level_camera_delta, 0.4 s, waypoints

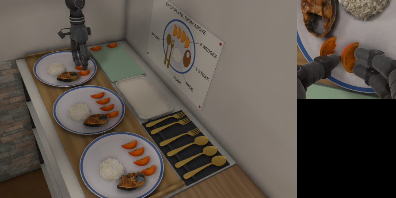R -203 731 1027, 11 98 -18, -49 21 85, 22, tips 0 -23 177, 15 22 178, -15 22 178. Base. Camera 771, 8 66 75, 99 -12 0

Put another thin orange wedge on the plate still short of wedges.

R500495501500500500505t500498500i500502500m500502500 B500500500
